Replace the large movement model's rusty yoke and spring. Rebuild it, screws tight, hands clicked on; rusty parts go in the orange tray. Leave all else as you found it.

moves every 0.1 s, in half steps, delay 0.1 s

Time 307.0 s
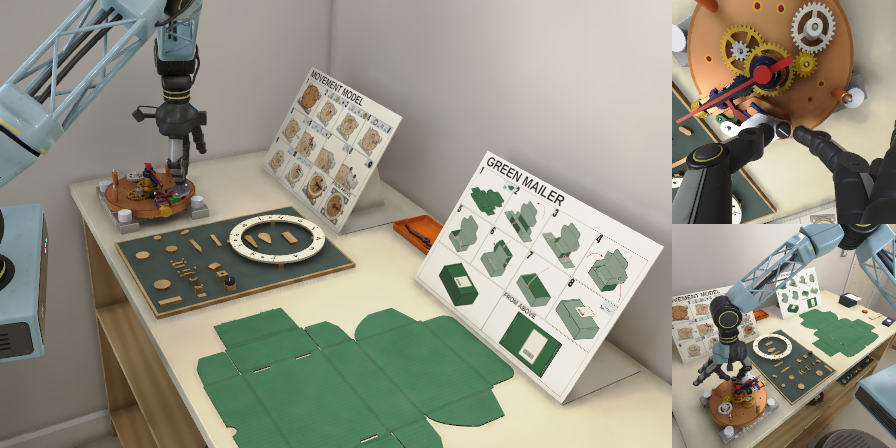C528 R413679642500600500501500600021t500476676i530625657m500521679r470620661e432548545

Rt500501500m500498500r500505496
Rt500505500m500494500
hold
Rt500505500m500494500
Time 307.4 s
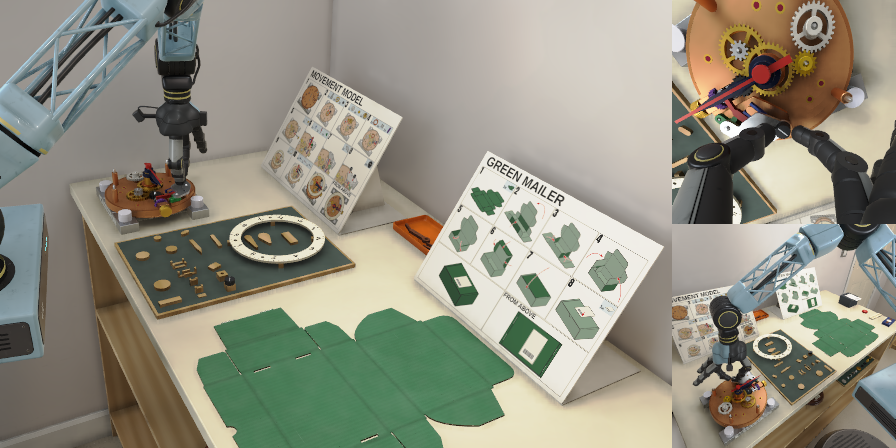C528 R413678642500600500501500600016t500479676i530625657m500518679r470624658e432548545

Rt500504498i500498502m500492496r500499500
Rt500504498i500496504r500497502
R500500500500504500500t500507498m500489496r500495504
R499498497500534500500t500508498i500496503r500495504e491492500
R499498497500572500500i500497502r500495504
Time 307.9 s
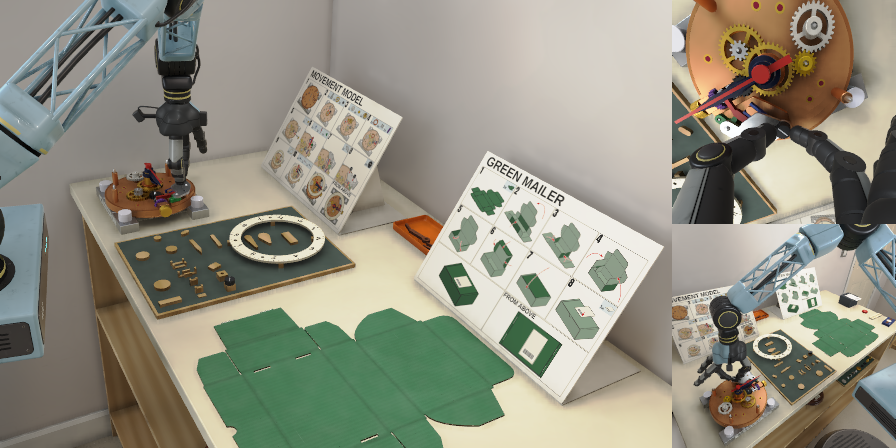C528 R413679642500600500504500600014t500479676i530621660m500517678r470621660e432548546

R499500497500596500500i500497502m500489496r500495504
R498500499500602500500i500495504m500488496r500495504e457474509
R498500499500602500500i500494504
R500500500500602500500
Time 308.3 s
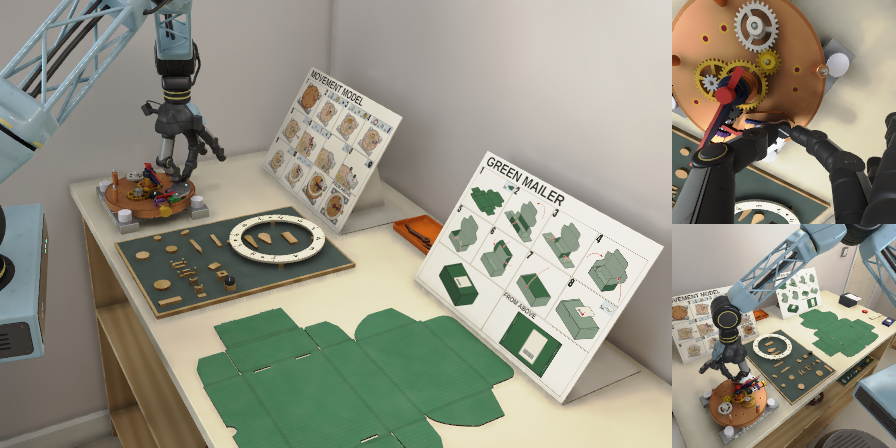C528 R413678641500600500564500577013t500481676i530617663m500517679r470615665e423543547

R498500499500602500500e455476513
R498500499500602500500i500499501r500498501
R498500499500604500500
R497500501499604497500e452486514
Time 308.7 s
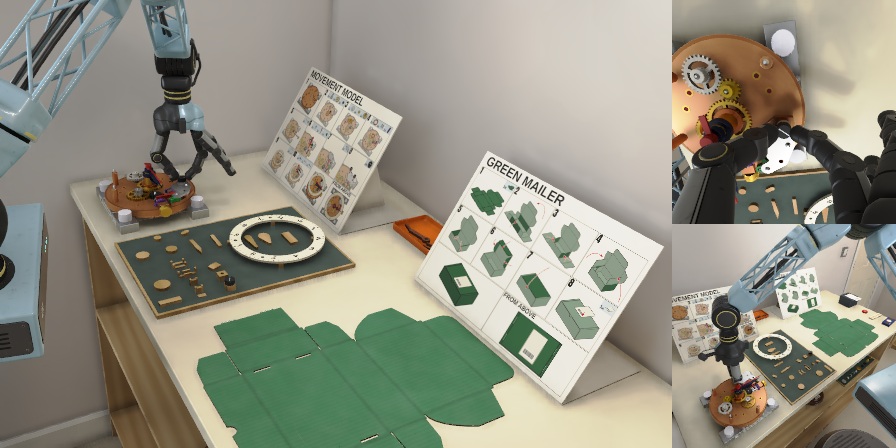C528 R413678641499600500599501515013t500481676i530613666m500517679r470613666e414538550

R499500502499602497500
R499500502500586500500t500503499m500492497
R499498502500550500500t500501500m500498500
R500498500500518500500t500499500m500500499
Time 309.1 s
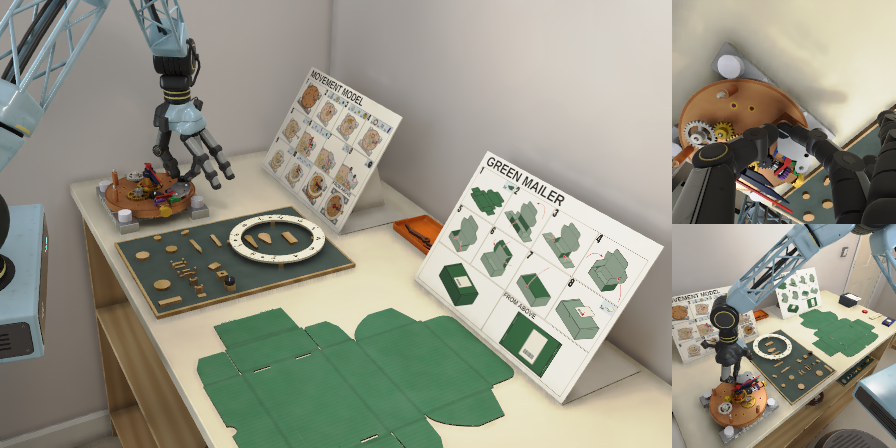C528 R413678642500600500588500452013t500482676i530612667m500518679r470612667e407536552

Rt500498500m500501500
R498500499t500498500
Rt500498500m500501500
Rt500495500m500504499
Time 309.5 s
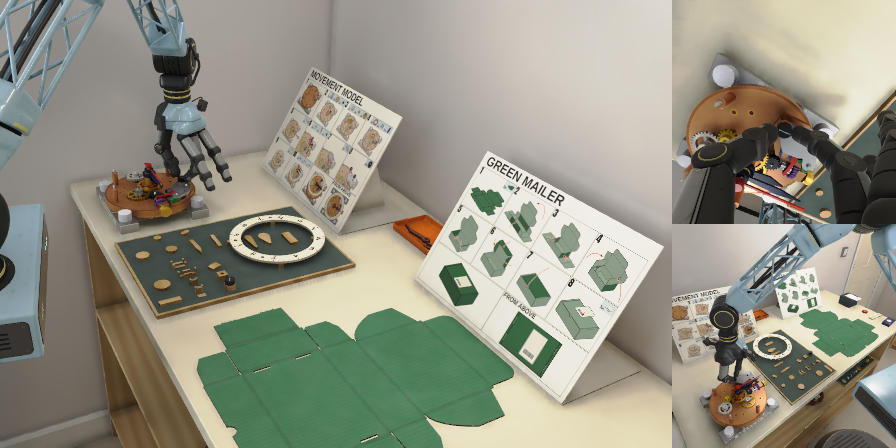C528 R413678642500600500586500449017t500480676i530612667m500520679r470612667e406536552

Ri500506496m500505499r500506496
Ri500509493r500509494
Ri500509493m500501500r500510493
R501500498500482500500i500507494r500507494
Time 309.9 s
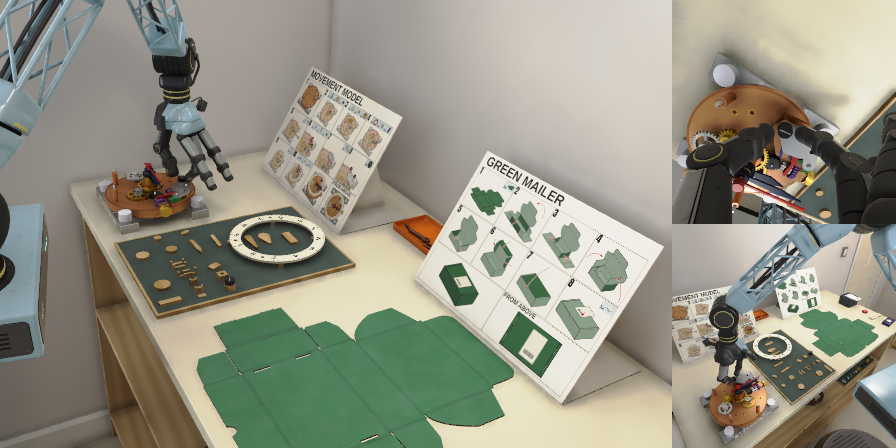C528 R413678642500600500586500449025t500476676i530620661m500524678r470620661e406536552

R501500498500442500500r500504496
R501500498500410500500
R501500498500396500500r500505496e550516485
R501500498502394501500i500501499r500505496
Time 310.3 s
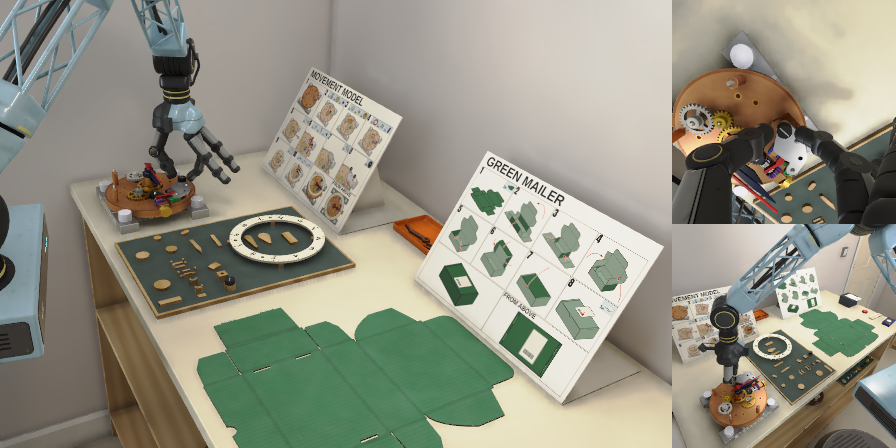C528 R413678642500600500600500500024t500476676i530624658m500523678r470620661e413538550

R501500498502394501500
R500500500500396500500r500503497
R500498500500398500500
R500500500499400502500e551526488
